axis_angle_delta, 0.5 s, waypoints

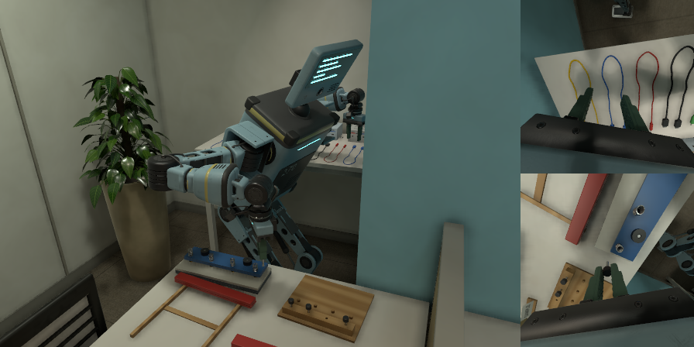R 314 -488 876, 0 -1 -100, -79 62 -1, 15. L 114 522 931, -1 1 -100, -99 13 1, 50. Base. Camera 957 -1256 1547, -59 71 -38, 78 62 -5

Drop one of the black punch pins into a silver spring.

right position: -3.7 0.6 -0.4; rotation: 0.67 0.74 0.03 0.4; gripper: 0.7
left position: 0.0 0.0 0.0
base: 0.0 0.0 0.0
